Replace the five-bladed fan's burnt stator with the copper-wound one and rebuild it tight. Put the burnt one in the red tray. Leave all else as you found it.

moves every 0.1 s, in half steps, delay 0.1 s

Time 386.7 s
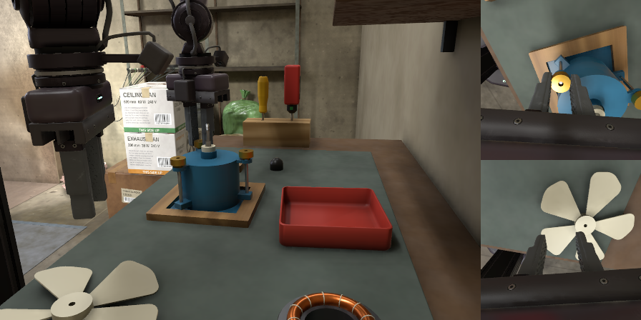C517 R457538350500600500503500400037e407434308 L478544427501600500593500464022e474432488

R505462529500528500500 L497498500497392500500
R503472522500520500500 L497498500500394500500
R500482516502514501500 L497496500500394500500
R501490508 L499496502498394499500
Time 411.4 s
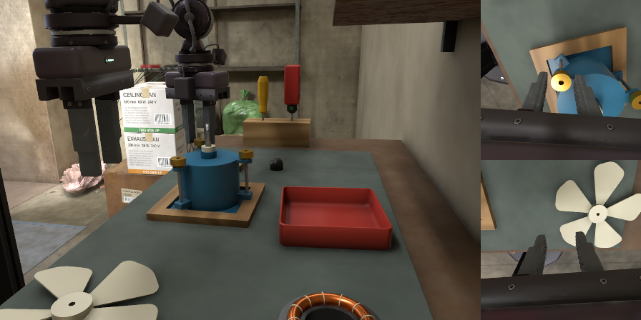C517 R459532355500600501485500401037e410432309 L478543427501600499585499447025e475427486

L498500503500454500500
L498500503500428500500
L498500503500410500500
L498500503500402500500
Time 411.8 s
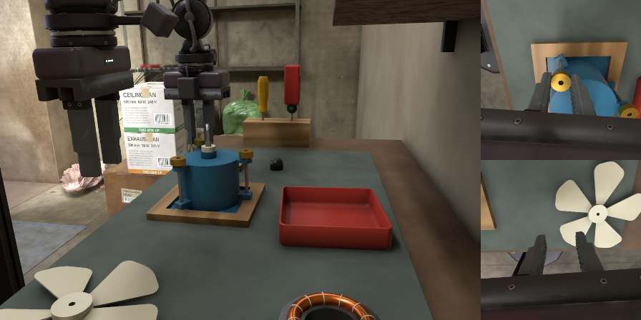C517 R459532355500600501485500401037e410433309 L478543427501600500599499486023e474432489

L498500503499400502500
L498500503500400500500
L498500503500400500500
L498500503499400502500
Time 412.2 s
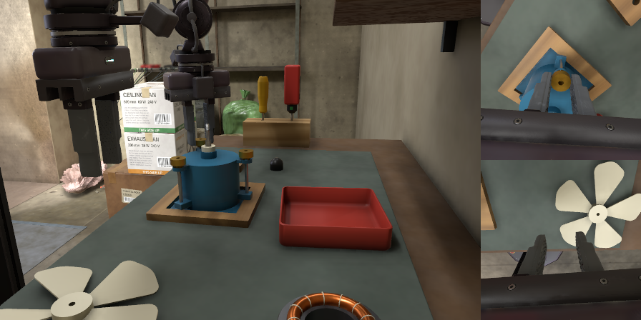C517 R459532355500600501485500401037e410432309 L478543427501600500586499551023e474437491

L498500503498400499500
L498500503498400499500
L498500503499400502500
L496500502499400502500e495520503
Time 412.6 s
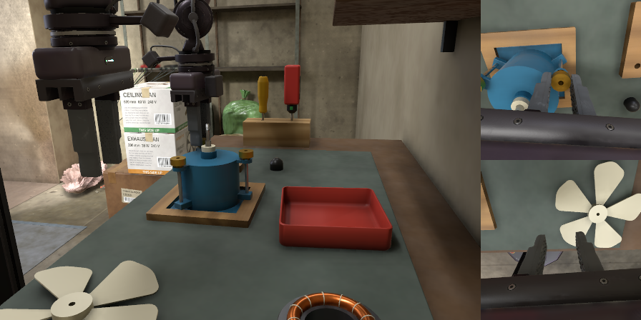C517 R459532355500600501485500401037e410432309 L478543427501600500517500599023e471445495

L496500502500400500500
L496500502500400500500
L496500502497400500500e495514503
L496500502497400500500e500500500
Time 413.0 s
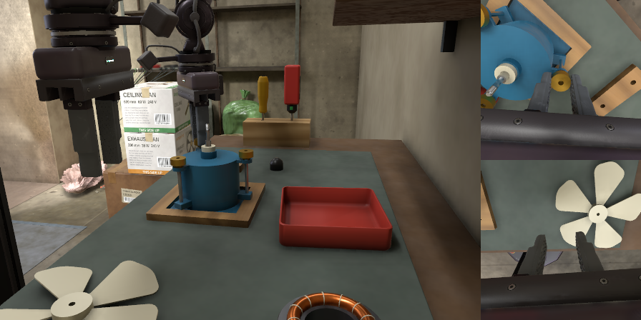C517 R459532355500600501485500401037e410433309 L478543427500600500443500582023e470449496

L496500502500400500500e502496497
L496500502500400500500e500502497
L496500502498400499500e497506500
L499500502498400499500e500500497
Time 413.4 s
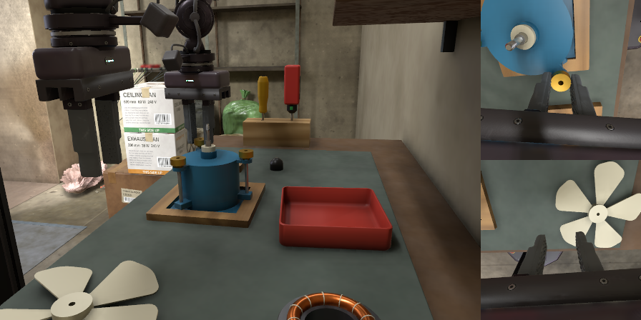C517 R459532355500600501485500401037e410433309 L478543427500600500402500520023e470449496

L499500502497400500500e501500498
L499500502497400500500e502496497
L499500502500400500500
L499500502500400500500e500502497
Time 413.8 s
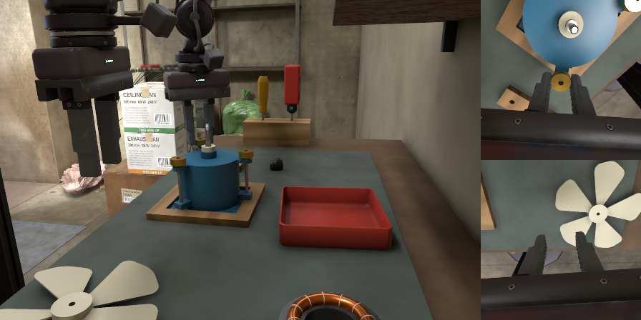C517 R459532355500600500485500401037e410433309 L478543427501600500416500446023e470449496

L499500502498402499500
L498500503500420500500e497508500
L498500503499440502500
L499500502500468500500
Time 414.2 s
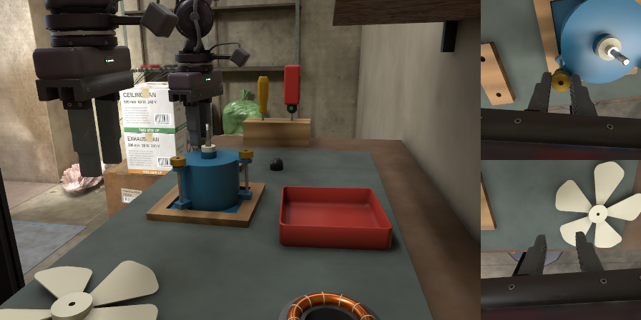C517 R459532355500600501485500401037e410433309 L478543427500600500467500406023e470450496

L499500502500490500500
hold
hold
L499496502
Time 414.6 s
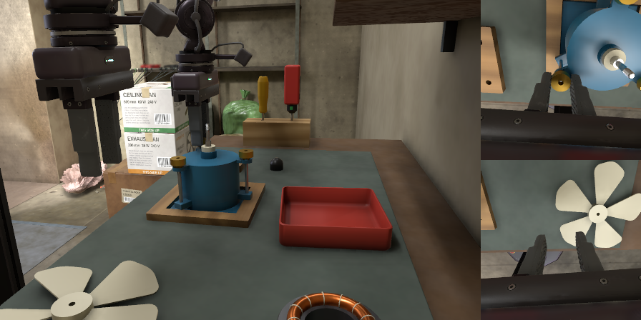C517 R459532355500600500485500401037e410433309 L478543427500600500476500403023e469451496

L499494502
L499492502
L498492503
hold
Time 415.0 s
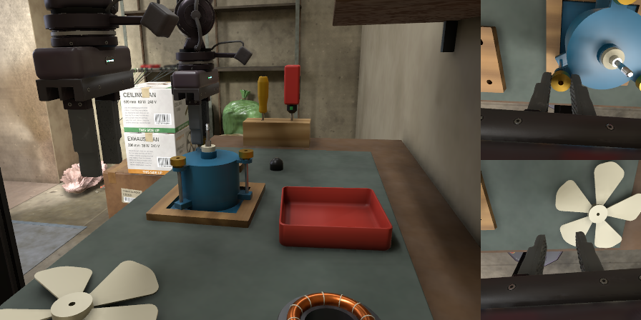C517 R459532355500600501485500401037e410433309 L478542427500600500476500403023e470450497

hold
hold
R506500528498500499500 L496482505498504499500
R514502557 L491470508498510499500e508472506
R520504582 L481480524500518500500e509466512
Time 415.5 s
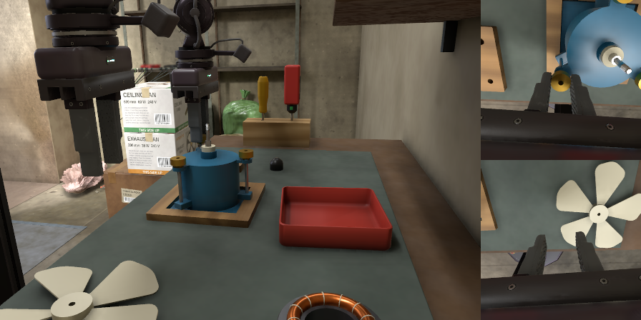C517 R460532359500600500485500401037e414434311 L478539427501600499474500404023e470447498

R526506597 L470502538502524501500e500482526
R527508602 L460522545500530500500e493500532
R527510602 L459534546500532500500
R525514598 L460540545500532500500
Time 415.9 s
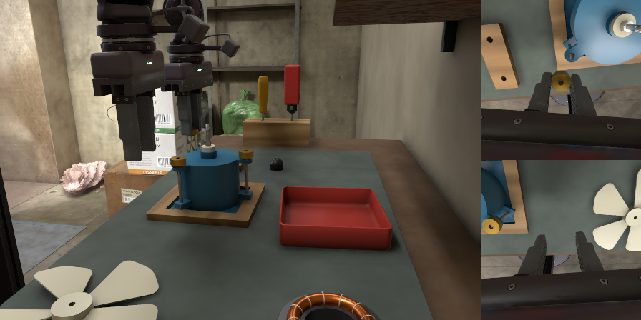C517 R466534379500600500485500401037e430438325 L471541435500600500455500411023e469446505

R522518591 L461544540500534500500
R518524570 L463548537500534500500e482524526
R513528548 L467548535500532500500
R507530523 L469548529500532500500
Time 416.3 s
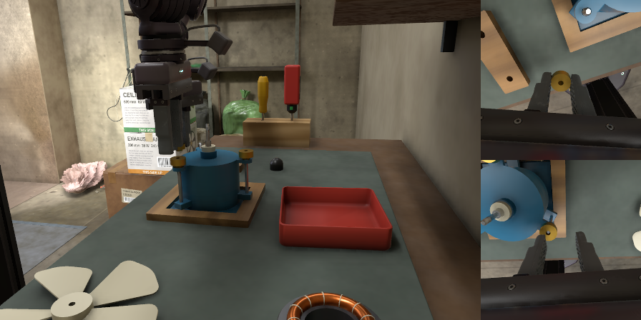C517 R471538396500600499485499401037e438442336 L464550444500600500436500423023e466449510

R499530504 L474546523500528500500
R497518498 L485542513501518498500
R497506498 L495536503500508500500
L497526500500504500500
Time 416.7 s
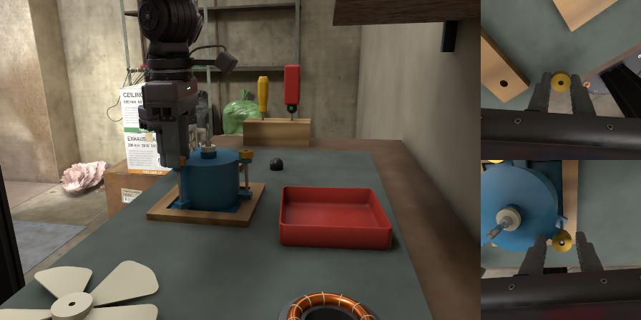C517 R472544399500600500485500401037e439446340 L459562449500600500421500438023e464454512

L497518500500502500513
L498508499
L498502499
hold
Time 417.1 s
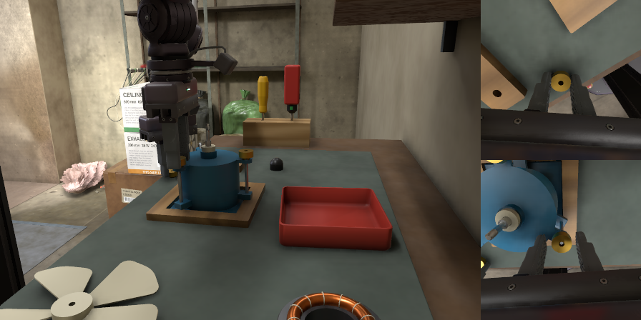C517 R472545399500600500485500401037e439446340 L459566449500600500421500439033e463455512

hold
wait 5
R497498498 L497498498
hold
hold
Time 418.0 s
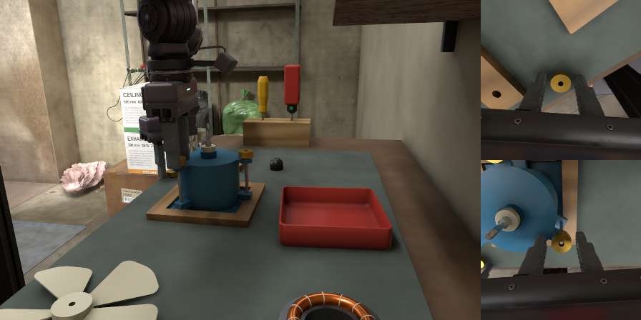C517 R472544399500600500485500401037e439446340 L459566449500600500421500439036e463455512

hold
R498498499500498500463 L498486499500508500500
R497498500500496500500e505492504 L500472500500518500500
R497500500500494500500 L505462507500526497500
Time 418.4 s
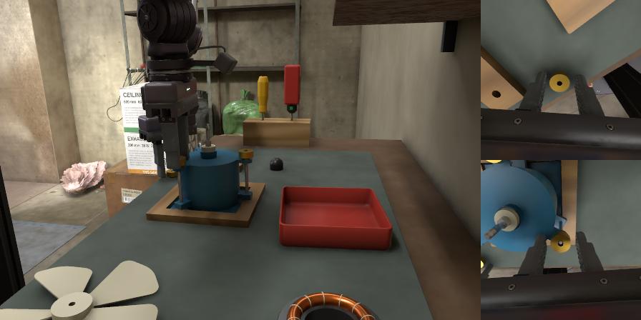C517 R472544399500600500486500401037e439445340 L459564449500600500418500443036e464453512

R497500500500490500500 L509458515501532498500e511462511
R497498500500472500500 L515458520500536500500
R497498500500450500500 L521460522500536500500
R498498499500424500500 L523462526500536500500
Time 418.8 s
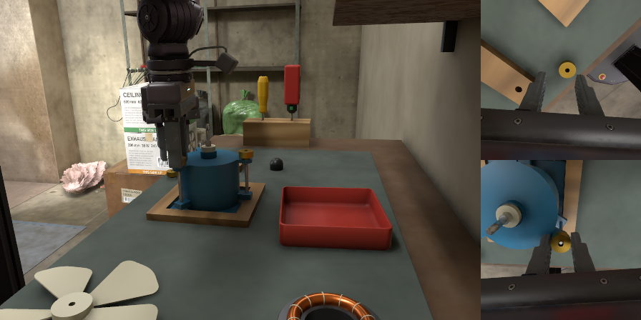C517 R472545399500600500503500400024e440444341 L462555452501600499406500465036e465445516

R498498499500404500500e513472510 L525464527500536500500
R498498499498396499500 L525466527502536501500
R498498499498392499500 L526466528502536501500
R498498499498392499500e513468515 L526466528501536498500
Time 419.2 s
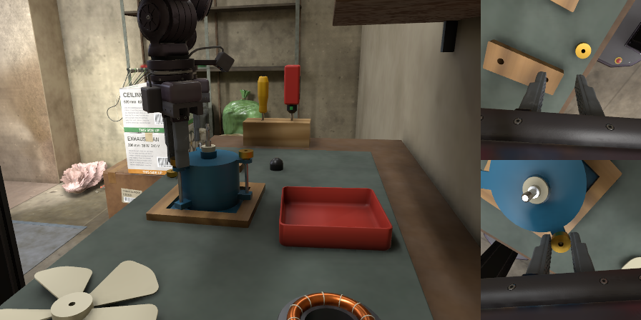C517 R472544399500600500569500428023e442438342 L468547458500600500400500493036e464438522

R498498499498394499500 L525468530501536498500
R498498499498394499500e514468521 L526468528500536500500
R498498499498394499500 L528468529500536500500
R498498499498394499500 L528470529500534500500e492470517
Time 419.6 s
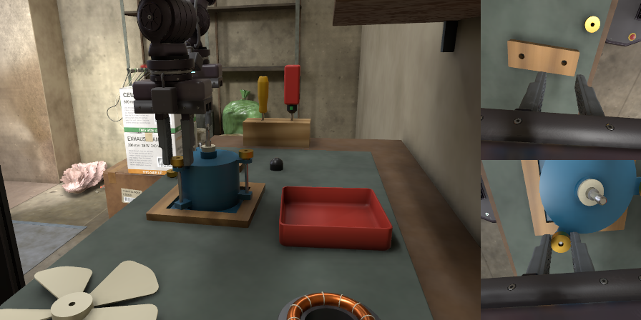C517 R472544399500600500600500501023e445430346 L475540464500600500402501521036e462432528

R498498499500392500500e506486512 L526470528500534500500
R498498499500394500500e498500499 L526472525501532498500
R498498499501394498500e498508496 L523476523501530498500
R498498499501392498500e500498500 L516480518500522500500
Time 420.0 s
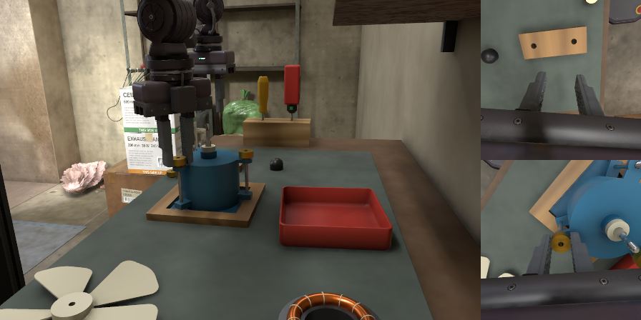C517 R472544399500600500575501567023e446428347 L480534470501600500409501542036e460427531

R498498499500394500500e502502504 L509486512500518500500
R498498499498394499500e498504499 L503492505500530500500
R498498499501394498500e500500500 L500498500503550500500
R498498499500392500500e500500503 L500498497501576498500
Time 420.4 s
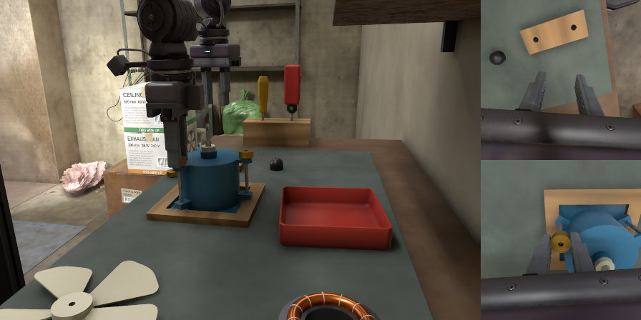C517 R472544399500600500492500600023e446428347 L483531473500600499423501564036e459424532

R498498499500392500500e498504499 L497498498500596500500
R498498499500394500500e502500504 L496498499500606500500e505498494
R498498499500394500500e500500503 L497500498501608498500
R498498499500394500500e500504500 L497500500501608498500e505500494
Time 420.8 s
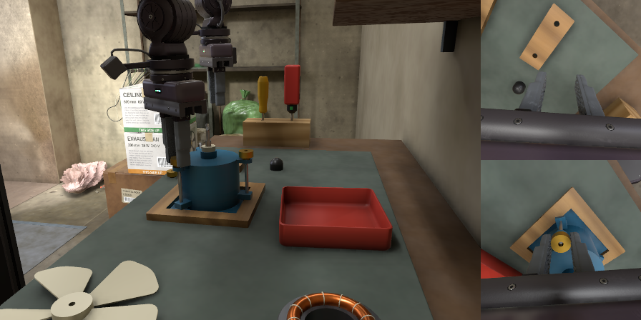C517 R472544399500600500428500569023e446428347 L483532473500600500476500597036e459423532

R498498499500394500500e502498504 L498498499500608500500e502510501
R498498499501392498500e502496504 L496498499500608500500
R497498500501392498500e502490507 L497498500500606500500
R497498500500392500500 L498498499501608498500e504502495
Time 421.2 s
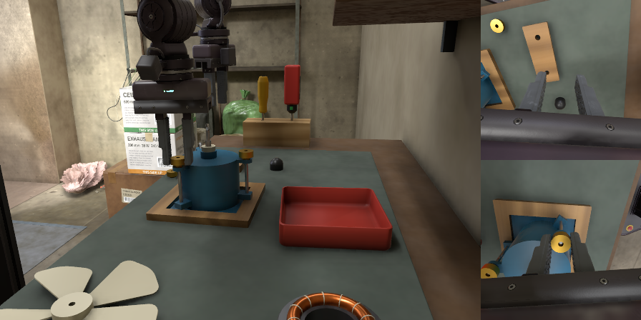C517 R472544399500600500401500484023e446427347 L483532473500600500563500577036e459422531

R497498500498398499500 L498498499501608498500
R497498500498416499500 L497498500500608500500e504502495
R497498500500438500510 L498498499500608500500e504508498
R497498500500464500500 L497500498500606500500
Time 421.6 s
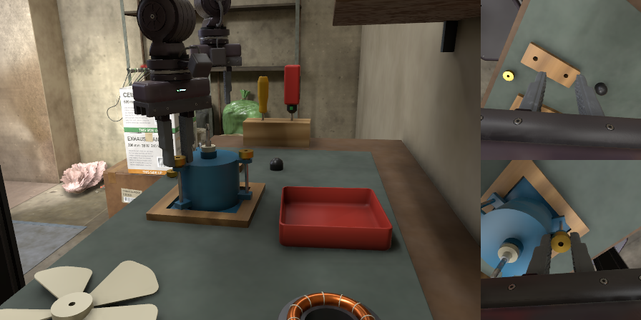C517 R472544399500600499435500424023e448421352 L483531473501600500600499505036e459423532

R497498500500484500500 L496500499500602500500
R497498500500494500500 L497498500501586498500
L498496499501562498500
L497498498500532500500
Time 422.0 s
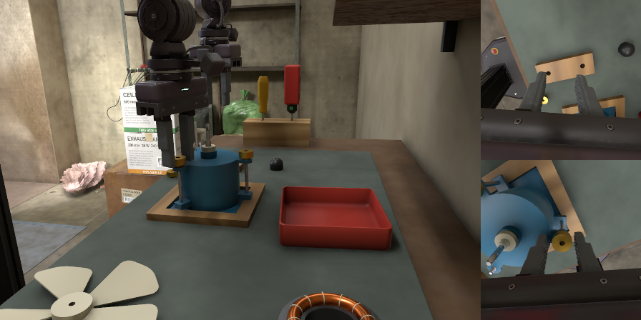C517 R472544399500600500445500417033e448421353 L483532473501600500583499444036e459422531

L497498498500510500500
hold
hold
hold
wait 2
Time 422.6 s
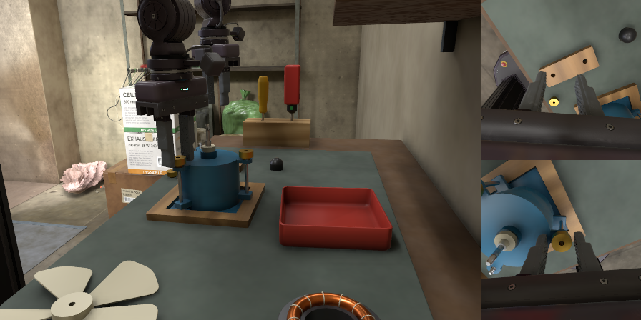C517 R472544399500600499445499417033e448421353 L483532473501600500574499432036e460421531

R498500496
hold
R497498498
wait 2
R497498498501522498500
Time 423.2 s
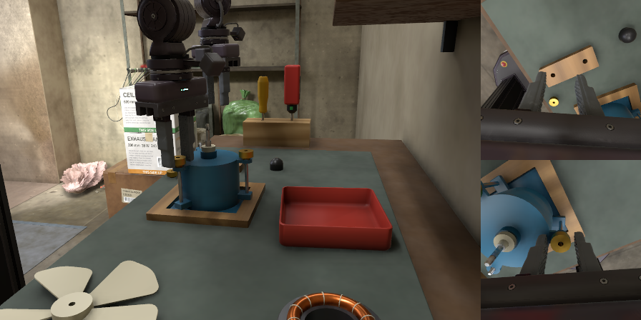C517 R472544399500600499444499417033e448421353 L483532473501600500574499433036e460421531

R497500498501550498500
R496500499500578500500
R498498499500598500500
R498498499502606501500
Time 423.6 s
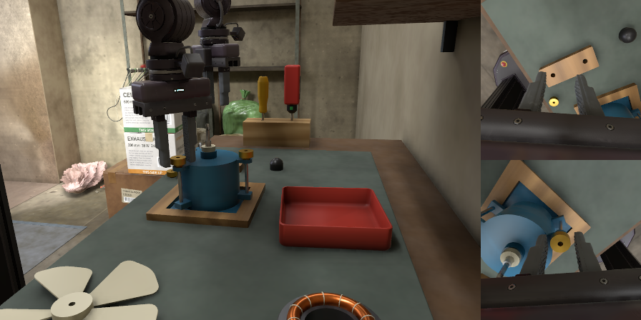C517 R472544399500600499409500459033e446426349 L483532473501600500574499433036e460421531

R498500499500608500500
R497500498500608500500
R497498498501608498500
R498498499501610498500
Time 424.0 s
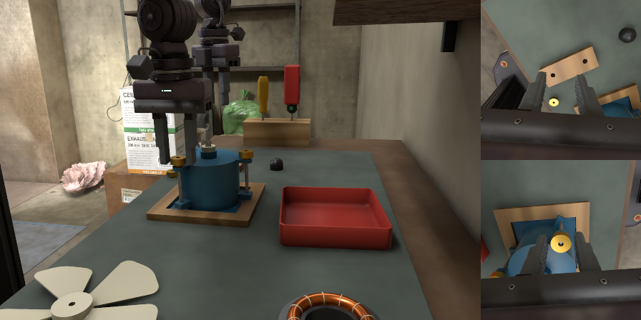C517 R472544399500600500405500530033e445432345 L483532473501600500574499433036e460421531

R497500500500610500500
R497500498500608500500
R498500499501608498500
R498498499501608498500
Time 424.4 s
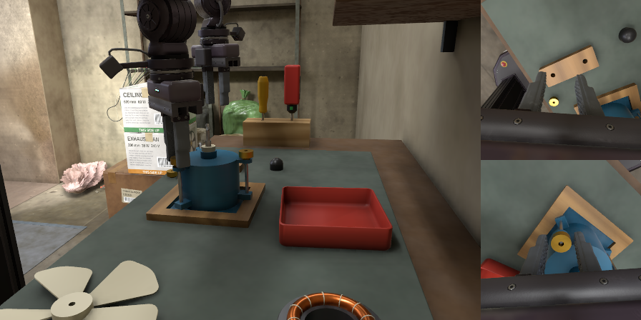C517 R472544399500600500468500595033e441441341 L483532473501600500574499433036e460421531

R497498498500608500500e492524497
R497500498500608500500
R497500500500608500500
R497498500500608500500
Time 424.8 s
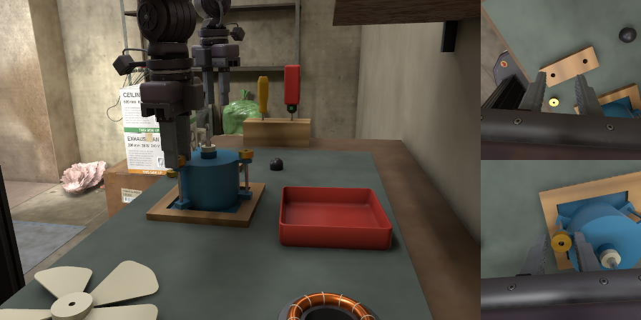C517 R472544399500600500549500587033e438447340 L483532473501600500574499433036e459422531

R497498498501610498500
R497500498501610498500e497506498
R498500499502608501500
R500498500502608501500e505496504
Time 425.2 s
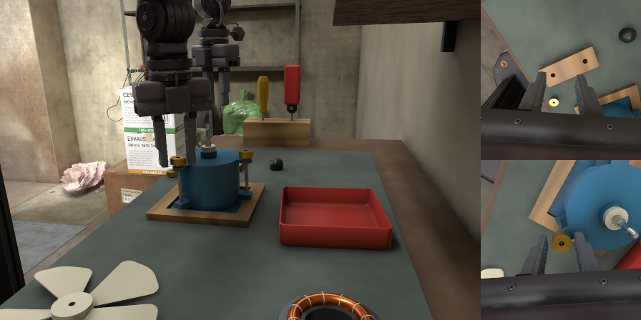C517 R472544399500600500598500522033e437451339 L483532473501600500574499433036e459422531

R497498498500608500500 Le506496492
R497498500500608500500e503496502
R496500499500606500500e503502502 Le506498492
R497498498500586500500e503498500
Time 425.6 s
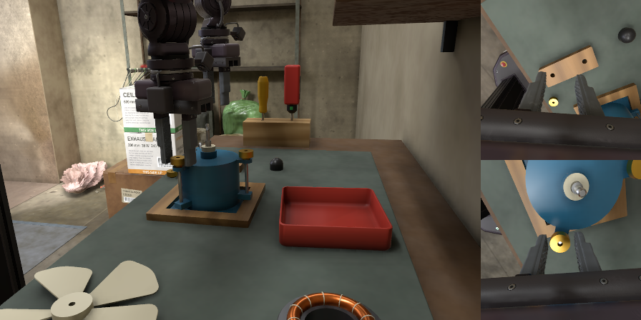C517 R472545399500600500582500443033e437450339 L483532473500600500574500433036e460422531

R498496499501560498467e505492504
R498500499500536500500
R496500499
R496500499500482500500
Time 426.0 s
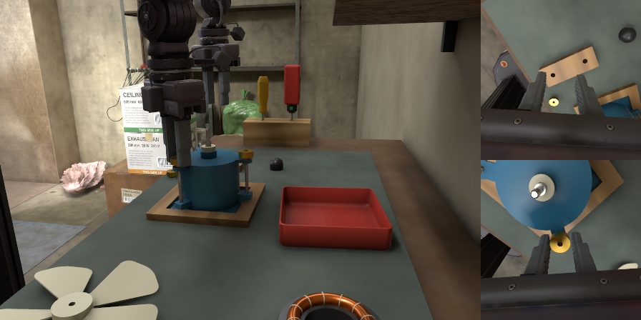C517 R472544399500600500561500421024e437449339 L483532473501600500574499433036e460421531

R497498498500454500500
R497498498500424500500
R497498498500402500500e513472505
R497498498500394500500
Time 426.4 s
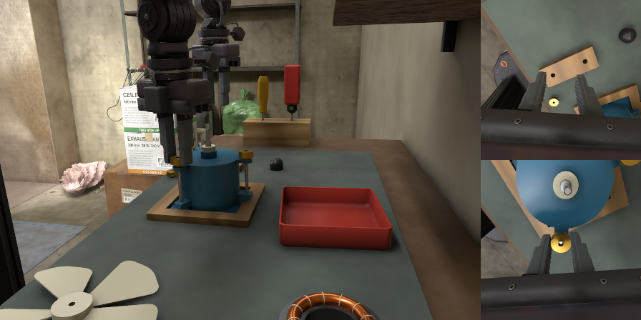C517 R472544399500600500589500454024e438448339 L483532473501600500574499433036e460421531

R497498498500390500500
R497498498498390499500
R497498498498392499500e515468514
R497498498498392499500
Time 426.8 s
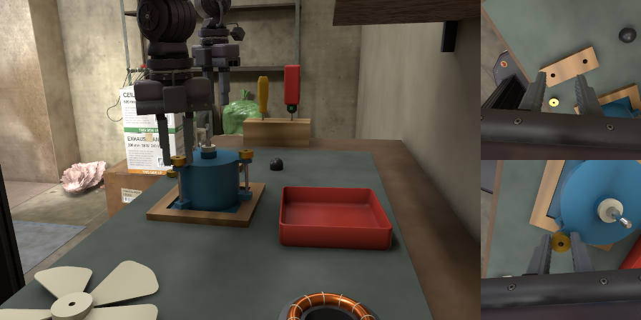C517 R472544399500600500594500535024e441441341 L483532473501600500574499433036e460421531

R497498498500392500500
R497498498500390500500
R498498499498390499500e516464522
R498498499498392499500
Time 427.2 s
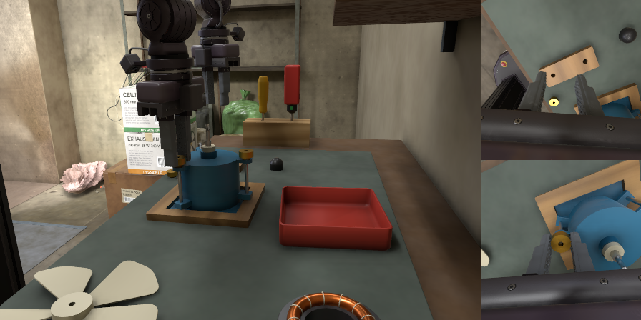C517 R472544399500600500536500593023e443434343 L483532473501600500574499433036e460421531

R498498499498392499500
R498498499498392499500e506488512
R498498499498392499500e500498503
R498498499500392500500e500498503
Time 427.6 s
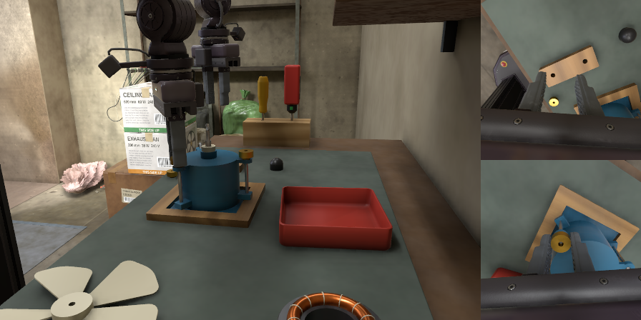C517 R472544399500600500447500585023e446428347 L483532473501600500574499433036e460421531

R498498499498390499500e500500503
R498498499498390499500e502504504
R498498499500392500500e500498503
R498498499500392500500e500500503
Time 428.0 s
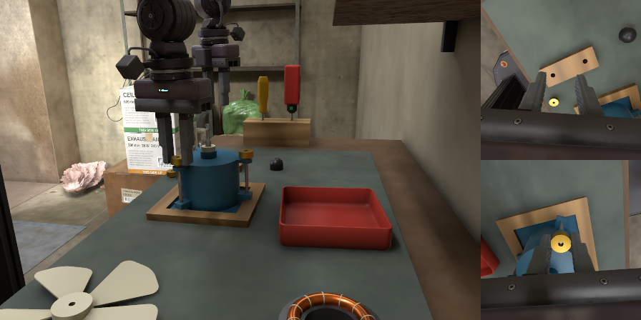C517 R472544399500600500401500517023e446428347 L483532473501600500574499433036e459422531

R498498499500392500500e498506499 Le504500495
R498498499500392500500
R497498498500394500500
R497498498500414500500
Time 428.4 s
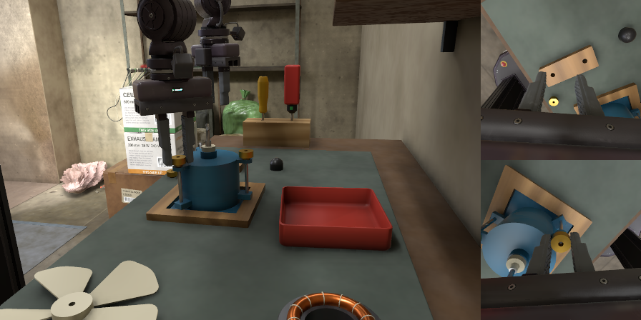C517 R472544399500600500421500439023e446425349 L483532473501600500574499433036e460421531

R497498498498438499510
R497498498498464499500
R497498498500482500500
hold
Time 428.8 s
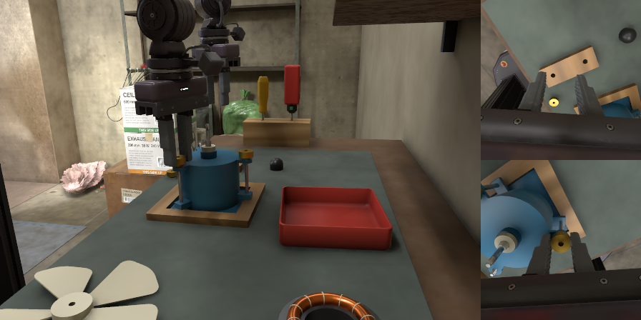C517 R472544399500600500443500418027e447423351 L483532473501600500574499433036e460421531

hold
R497500500
hold
hold
hold
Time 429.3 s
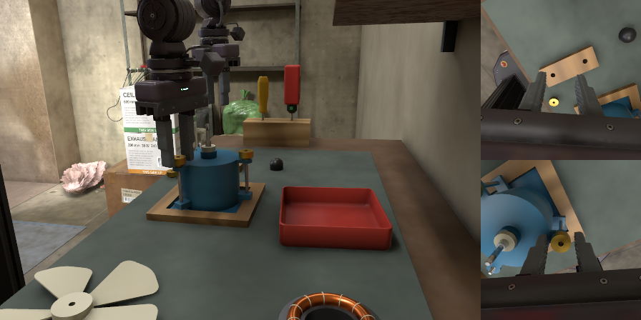C517 R472544399500600500445500417033e447423351 L483532473501600500574499432036e460421531

R497498498500524500500
R497498498501550498500
R497500498501576498500
R497500498500598500500
